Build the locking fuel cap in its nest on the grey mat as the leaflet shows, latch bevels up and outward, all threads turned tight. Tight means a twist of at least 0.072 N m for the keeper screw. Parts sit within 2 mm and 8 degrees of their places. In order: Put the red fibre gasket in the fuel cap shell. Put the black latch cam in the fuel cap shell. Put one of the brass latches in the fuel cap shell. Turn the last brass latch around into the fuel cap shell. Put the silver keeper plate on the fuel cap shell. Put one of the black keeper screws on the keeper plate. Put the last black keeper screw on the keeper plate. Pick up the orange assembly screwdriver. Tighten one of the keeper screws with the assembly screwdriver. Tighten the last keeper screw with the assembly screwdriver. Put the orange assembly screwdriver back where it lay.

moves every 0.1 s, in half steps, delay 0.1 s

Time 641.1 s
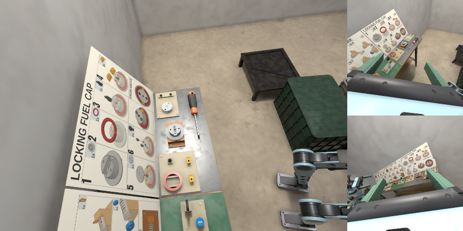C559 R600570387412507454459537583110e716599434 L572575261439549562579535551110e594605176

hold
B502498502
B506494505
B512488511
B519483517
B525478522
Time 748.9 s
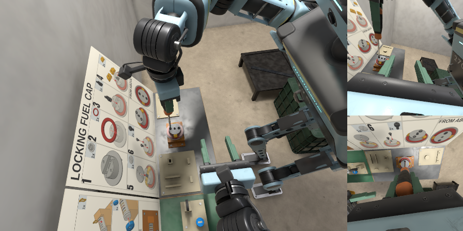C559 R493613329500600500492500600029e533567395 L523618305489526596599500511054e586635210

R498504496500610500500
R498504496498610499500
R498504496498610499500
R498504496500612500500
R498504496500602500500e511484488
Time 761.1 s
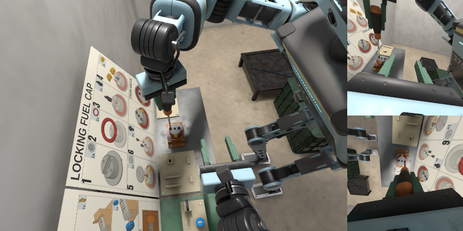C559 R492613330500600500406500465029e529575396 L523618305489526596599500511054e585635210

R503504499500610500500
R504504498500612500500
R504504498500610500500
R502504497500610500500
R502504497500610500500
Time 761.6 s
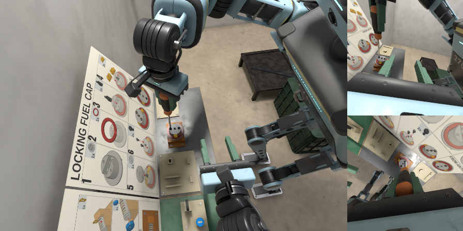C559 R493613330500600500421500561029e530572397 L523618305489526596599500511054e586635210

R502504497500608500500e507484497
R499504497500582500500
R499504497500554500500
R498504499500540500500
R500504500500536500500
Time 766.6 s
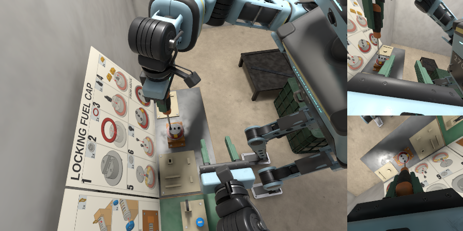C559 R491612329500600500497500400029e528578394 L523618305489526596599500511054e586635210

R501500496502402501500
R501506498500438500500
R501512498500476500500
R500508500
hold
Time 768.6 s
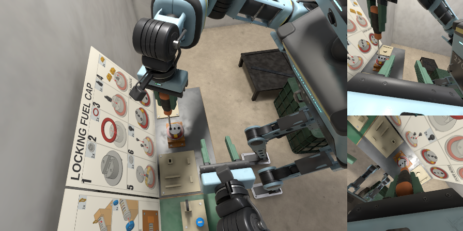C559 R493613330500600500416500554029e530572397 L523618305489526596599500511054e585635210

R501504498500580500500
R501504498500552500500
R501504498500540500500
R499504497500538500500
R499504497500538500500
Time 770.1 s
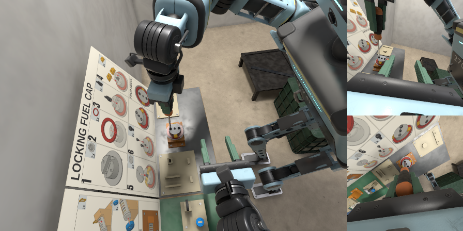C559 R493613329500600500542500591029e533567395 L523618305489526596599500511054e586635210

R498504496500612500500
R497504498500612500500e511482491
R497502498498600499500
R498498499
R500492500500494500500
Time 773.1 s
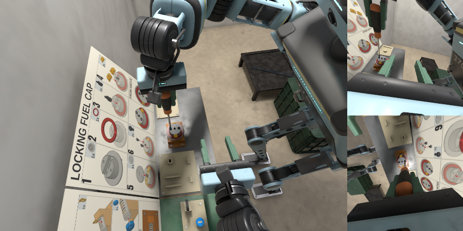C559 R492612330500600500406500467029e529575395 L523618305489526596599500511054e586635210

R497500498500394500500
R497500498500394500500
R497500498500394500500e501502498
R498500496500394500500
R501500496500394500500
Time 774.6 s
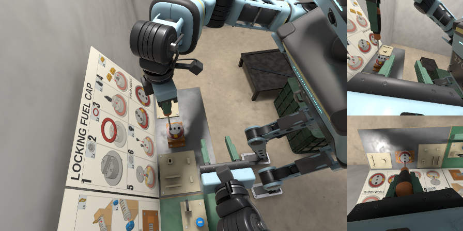C559 R491613329499600500521500402029e528579394 L523618305489526596599500511054e585635210

R499506504500610500500
R499506504498610499500e502492508
R499506504498612499500
R502504504500612500500
R503504502500612500500
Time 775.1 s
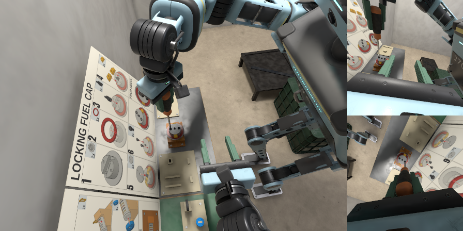C559 R491613330500600500422500438029e529576396 L523618305489526596599500511054e585635210

R503504502500612500500
R503504499500610500500
R503504499500612500500e505488503
R503504499500612500500
R503504499500612500500
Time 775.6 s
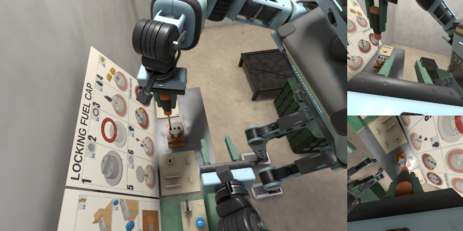C559 R492613330500600500406500535029e530574396 L523618305489526596599500511054e585635210

R502504497500606500500
R501504498500582500500e506486499
R501504498500554500500
R501504498500540500500
R501504498500536500500
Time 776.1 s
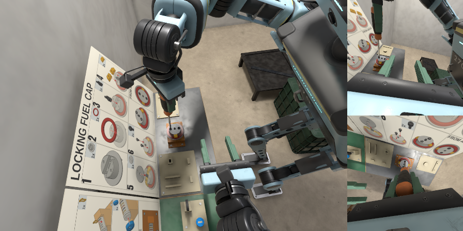C559 R493613330500600500449500586029e531571396 L523618305489526596599500511054e586635210

R501504498500538500500
R501504498500538500500
R498504499500536500500
R498504499500536500500
R498504499500538500500
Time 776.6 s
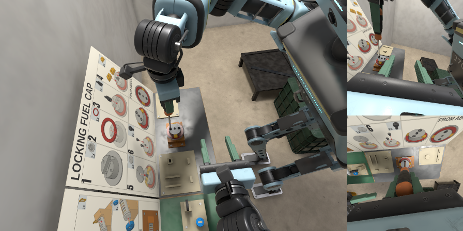C559 R493613329500600500477500597029e531570396 L523618305489526596599500511054e586635210

R499504497500538500500
R499504497500538500500
R499504497500542500500
R499504497500566500500
R498504496498594499500
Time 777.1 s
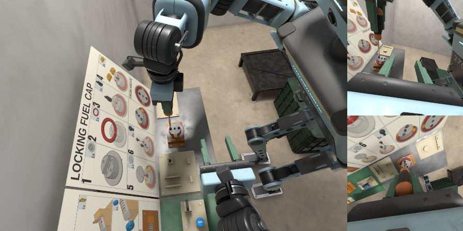C559 R493613329500600500515500599029e532569395 L523618305489526596599500511054e586635210

R498504496498608499500e509484494
R498504496500612500500
R498504496500612500500
R497502498500602500500
R498498499498550499500
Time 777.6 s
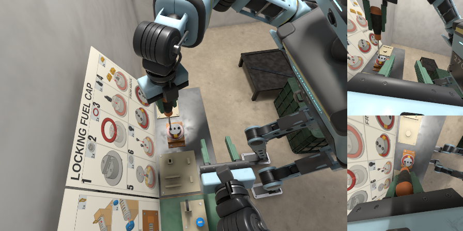C559 R493613328499600500591500542029e534565394 L523618305489526596599500511054e585635210

R500492500500494500500
R502490501500442500500
R503494502500410500500
R502498504500396500500
R502500504500394500500
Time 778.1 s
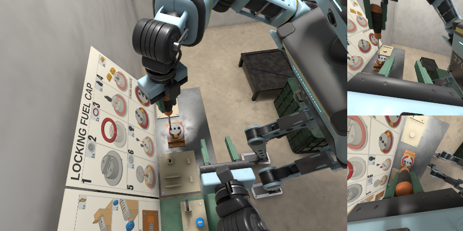C559 R493612328500600500564500577029e533567394 L523618305489526596599500511054e585635210

R501500503500394500500
R501500503502400501500
R501500503502424501500
R501500503500450500500e499500504
R499500502500462500500
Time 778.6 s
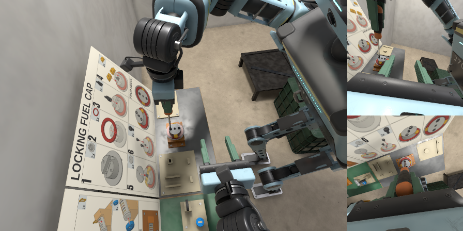C559 R493612329500600500491500600029e532569395 L523618305489526596599500511054e585635210

R499500502500464500500
R500500500500466500500
R499500502500466500500
R501500503500464500500
R501500503500464500500
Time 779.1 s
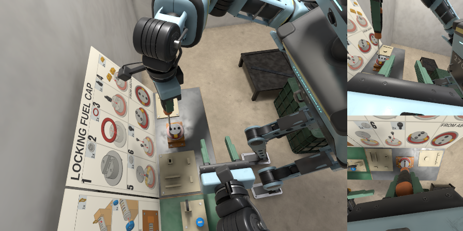C559 R493612329500600500462500592029e531570396 L523618305489526596599500511054e586635210

R500498500500466500500
R500498500500466500500
R500500500500464500500
R499500502500460500500
R499500502500436500500
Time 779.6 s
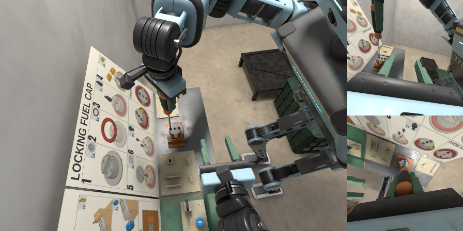C559 R493612330500600500430500571029e530572396 L523618305489526596599500511054e586635210

R496500502500410500500
R496500502500396500500
R497500501502394501500
R496500499502394501500
R497500498500392500500e499504494
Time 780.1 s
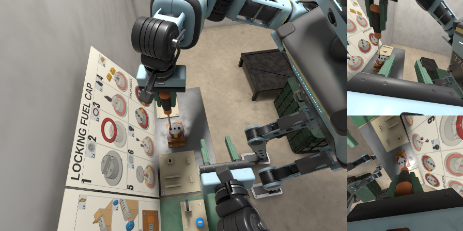C559 R492612330500600500401500487029e529575396 L523618305489526596599500511054e586635210

R497500498500392500500
R497498498500394500500
R497498498500394500500
R497500498500394500500
R499502497502394501500
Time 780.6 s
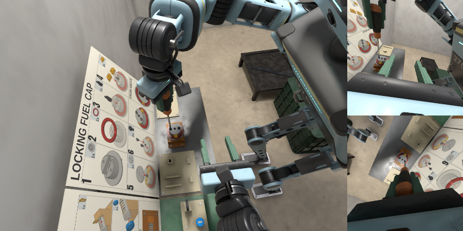C559 R491612329500600500449500414029e529576395 L523618305489526596599500511054e585635210

R499500497502394501500
R501500496500392500500
R501500496500400500500
R501506498500436500500
R501512498
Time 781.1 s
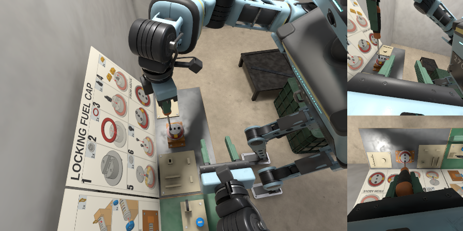C559 R491613328500600500541500409029e528579393 L523618305489526596599500511054e585635210

hold
hold
hold
R499506502501546498500
R498508503500592500500e501490503
R499506504500610500500
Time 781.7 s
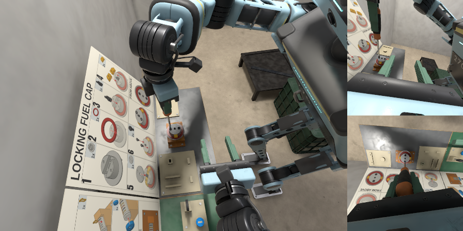C559 R491613329500600500531500405029e528579394 L523618305489526596599500511054e585635210

R499506504500610500500
R499506504500610500500
R502506504500612500500
R502506504500612500500
R502504504500612500500
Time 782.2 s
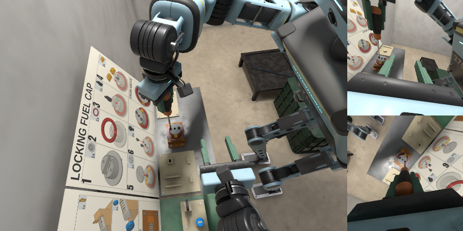C559 R492613330499600500428500430029e529577396 L523618305489526596599500511054e586635210

R502504501498612499500
R502506501500604500500
R502504501500566500500
Re502494504
R498500499500496500500
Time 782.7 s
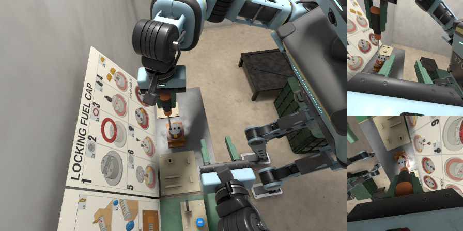C559 R492613330500600500400500503029e529575397 L523618305489526596599500511054e586635210

hold
hold
R500500500
hold
R500500500500506500500
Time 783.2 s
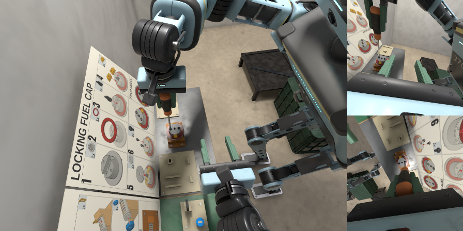C559 R492613330500600500400500499029e529575396 L523618305489526596599500511054e585635210

R500502500500534500500
R503502499500562500500
R503502499500566500500
R501502498500556500500
R500502500500534500500
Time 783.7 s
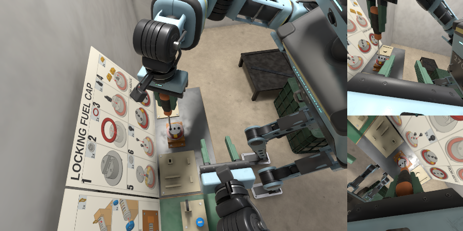C559 R493613330500600500408500539029e529574396 L523618305489526596599500511054e585635210

hold
hold
R499496502500488500500
R500488500497472501500
R511480498490454500500
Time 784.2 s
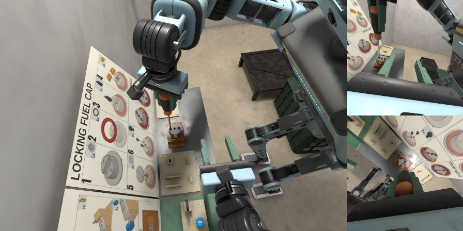C559 R492612330500600499408500538029e530573397 L523618305489526596599500511054e585635210

R525480495481440504500
R531484494472426505500
R533488494467418509500
R536496490467416514500
R538504490466416518500
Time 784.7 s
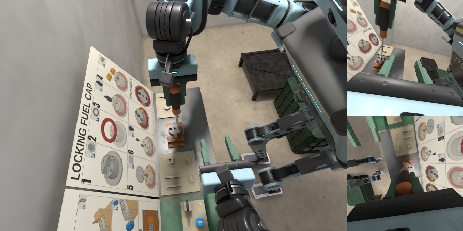C559 R500609328501597477402496479029e528577408 L523618305489526596599500511054e586635210

R539512488464416524500
R538518487464420529500
R537526484465424534500
R538532482463424540500
R538540482463428545500
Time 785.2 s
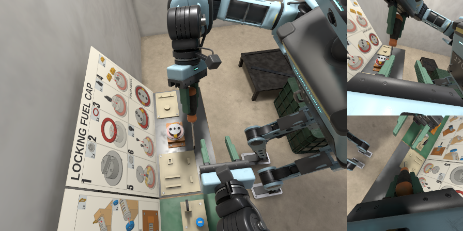C559 R510613325505585448448458426029e526592422 L523618305489526596599500511054e586635210

R538544482463434547500 L498502503
R533542484469446542500e510564531 L487506523
R525536488478458533500 L478512548
R513522495488478518500 L479516563
L487518566
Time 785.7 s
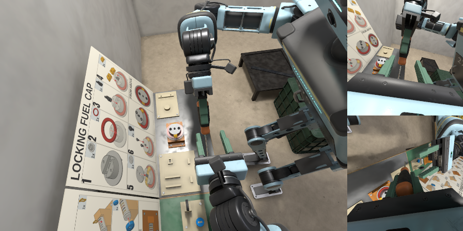C559 R519624321508569428508428431029e528612432 L519620314490526596599500511054e579637215

L491514559
L495512547
L498508528
L500504510500500500460
L500500500500500500460
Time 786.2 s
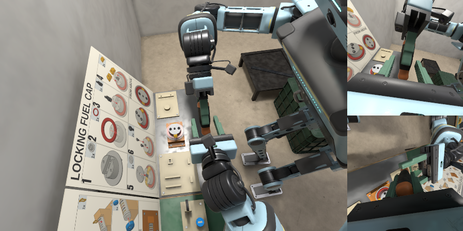C559 R519624321508569428508428432029e528612432 L518623324489526596599500511054e573639221

L501500498500500500460
L501500498500500500461
R502500501500498500500
L498500499
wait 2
R503500499500500500525
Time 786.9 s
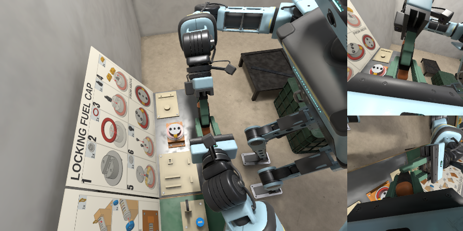C559 R519624321508569428509428432029e528612432 L518623324489526596599500511032e573639221

hold
R500500500
hold
R497486515
R496464538
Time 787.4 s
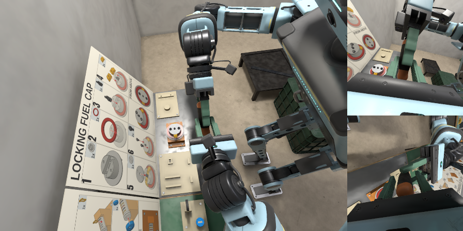C559 R519623322508569428509428432054e529612433 L518623324489526596599500511032e573640221

R495444562
R495438579
R496444589 L498510518491500499500
R496460599 L492530548475500498500
R497476604e545494569 L488548574461500498500
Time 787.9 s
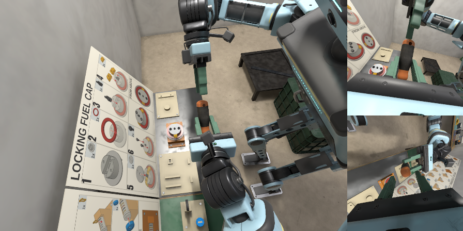C559 R517610340508569428509428432054e533607444 L517624327490530595599500511032e572639221

R499484608e555496576 L487558588455500496500
R500486607 L487560590452500496500
R500488607 L487562590449500497500
R500490607 L486562585452498496500
R500490607 L488564579455498496500
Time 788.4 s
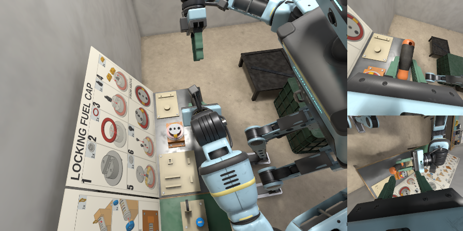C559 R517605369508569428509427432054e547607463 L513641350493568573599500510032e551628241

R500490597e555494544 L491564559465500498500
R499490579e542488531 L495562533481500499500
R500494550 L498548511
R501498520
L501504498500500500500
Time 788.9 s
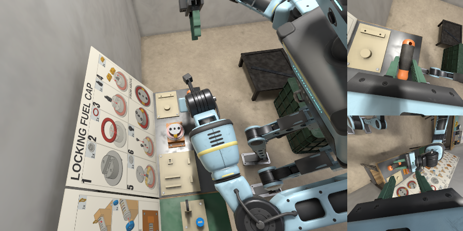C559 R516603390508569428509427432054e560606474 L511656361494582557599500511032e543625259

hold
L500500500
L500502500
L500508500
L502510501
L502510501
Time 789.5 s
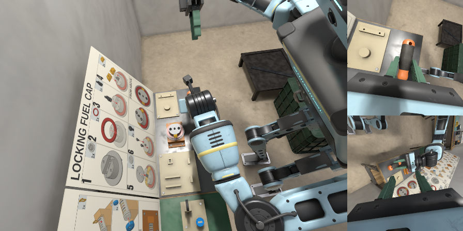C559 R516603390508569428509428432054e560606474 L511657361494582557599500511032e543626259

L500506500
L500500500
hold
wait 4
L500500500500500500518
hold
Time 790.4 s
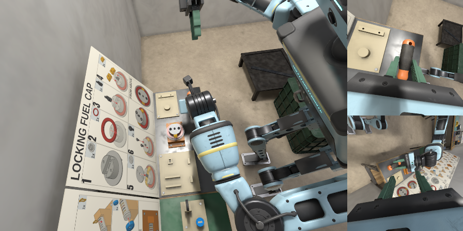C559 R516603390508569428509428432054e560606474 L511657361494582557599500511038e543626259

hold
hold
L500498500
L501476498
L501446498
L508424496
